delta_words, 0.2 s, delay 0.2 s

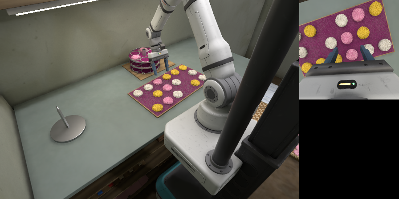R 51 560 876, 20 91 -36, -88 0 -48, 72. Base. Camera 1469, -3 67 74, 100 4 0

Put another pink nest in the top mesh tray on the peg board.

R right 20 down 21 near 97 cw 9
